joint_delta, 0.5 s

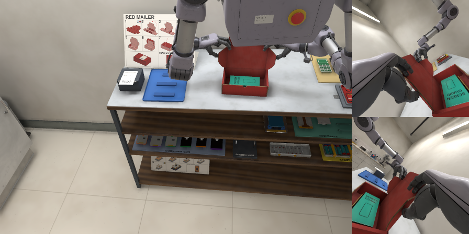R joints -14 17 106 96 -63 -87, 371 -121 176, 30 63 -72, 25 67 70, 51, tips 13 14 124, 23 79 125, 5 80 125, -11 40 66, -27 38 60. L joints 2 12 90 93 -85 -89, 405 100 176, 10 -69 -72, -4 72 -70, 50, tips 13 -14 124, 23 -79 125, 5 -80 125, -11 -40 66, -27 -38 59. Torso joints 673. Base. Camera -842 209 987, 70 10 -71, 5 -99 -9

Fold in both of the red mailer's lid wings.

R454485440697600414499t505500500i500500501m500498500r500500500l500500500 L436510472652626494499t505500501i500500500m500502500r500499500l500500500
